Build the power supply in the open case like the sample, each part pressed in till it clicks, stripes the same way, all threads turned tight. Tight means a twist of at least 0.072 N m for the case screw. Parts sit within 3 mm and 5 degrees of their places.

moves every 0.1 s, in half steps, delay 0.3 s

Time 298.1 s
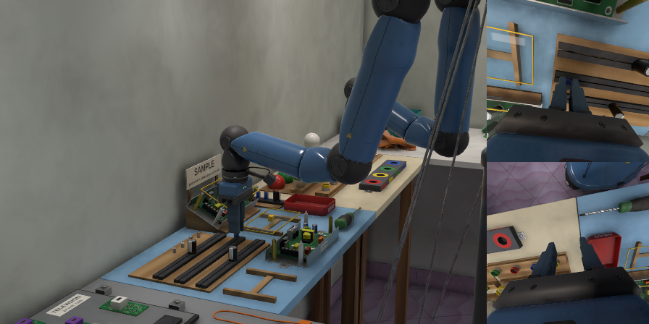C515 R579638764500600500458500409045e631603708 L493655681500600500456500410011e555599632

L585484512500498500500
L598496514
L600500515
L600502515500500498500
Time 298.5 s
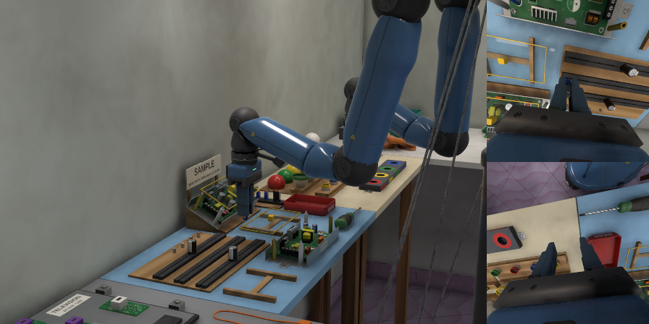C515 R579638764500600500458500409045e631603708 L501645683500600500456500410011e559600630

L600502513
L598502514
L594504514
L588510513500498498500
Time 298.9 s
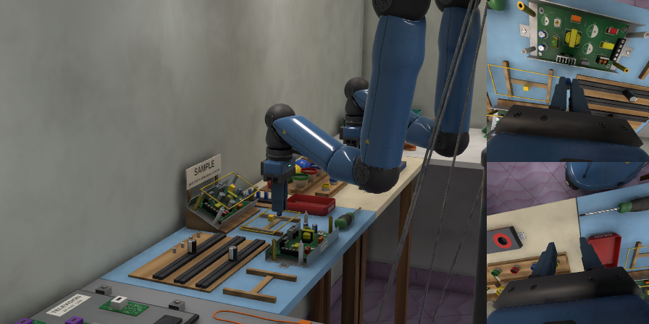C515 R579638764500600500458500409045e631603708 L523644686500600500457500410011e570602624

L565532509
L539552505
L517548503
L504534501
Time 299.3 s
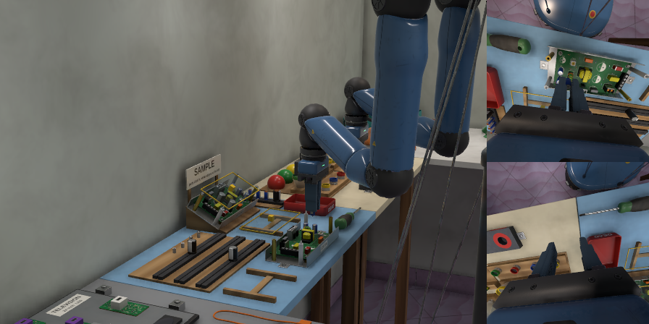C515 R579638764500600500458500409045e631603708 L543645689500600500458500409011e575603618

L500516500
L500504500
hold
hold
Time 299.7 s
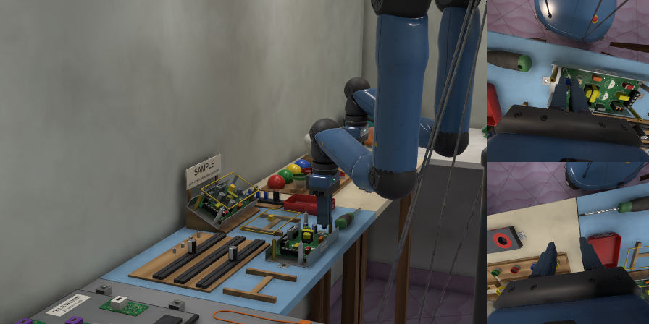C515 R579638764500600500458500409045e631603708 L549655690501600500458500409011e576603615

hold
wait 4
L500506500
L500514502
L498516502
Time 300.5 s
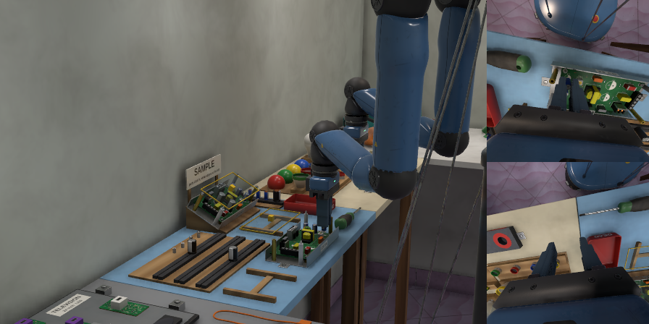C515 R579638764500600500458500409045e631603708 L549655690501600500458500409011e576603615

L498512500
hold
hold
hold
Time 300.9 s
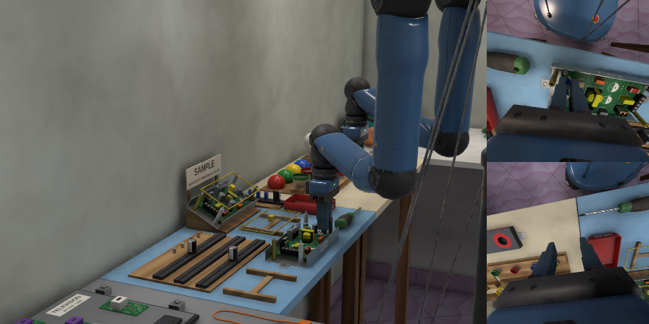C515 R579638764500600500458500409045e631603708 L549658690501600500458500409011e576603616

L498510500
L498514500
L498516500
L500516500
L500516500
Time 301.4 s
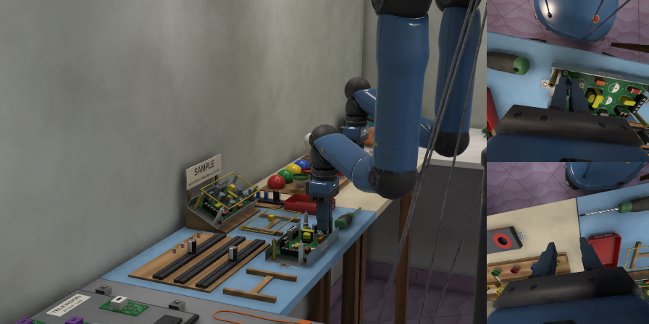C515 R579638764500600500458500409045e631603708 L549658690501600500458500409011e576603616

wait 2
L500512500
L500508500
L500504500
L500502500500500500510
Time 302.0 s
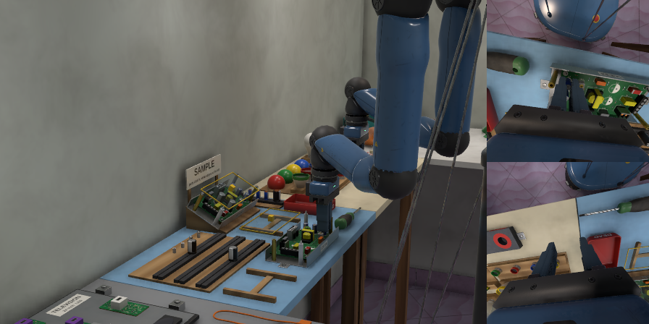C515 R579638764500600500458500409045e631603708 L549659690501600500458500409011e576603616

L500500500500500502504
hold
hold
hold
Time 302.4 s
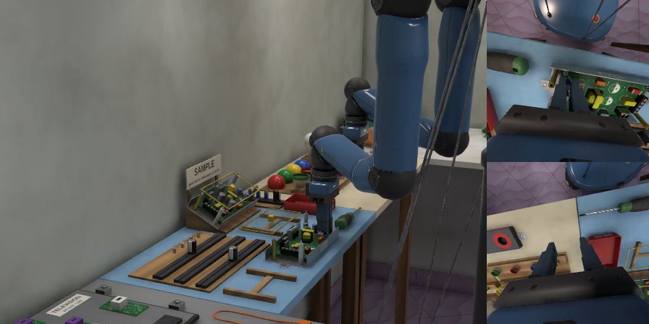C515 R579638764500600500458500409045e631603708 L549659690501600499458500409011e576603616

hold
hold
hold
L500488500
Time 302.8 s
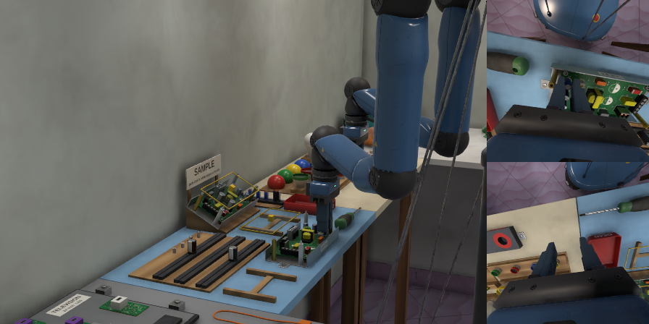C515 R579638764500600500458500409045e631603708 L549659690500600500458500409015e576603615

L500474500
L498462498
L495458495
L483468487
L468482477500500498521
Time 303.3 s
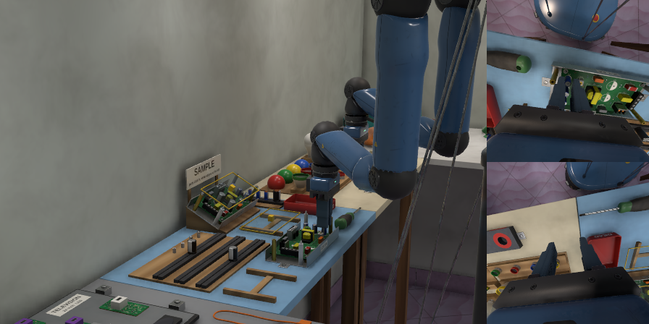C515 R579638764500600500458500409045e631603708 L549655690500600500458500409015e576603615

L449492464
L435498452
L427500444
L423498440
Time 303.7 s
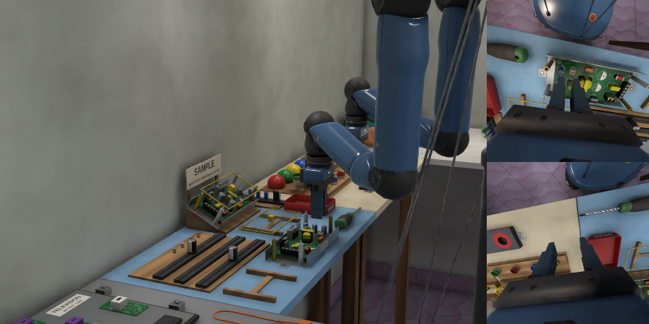C515 R579638764500600500458500409045e631603708 L543649686501600500458500409015e576603615

L419498441
L419498441498502502500
L418498439
L418498439
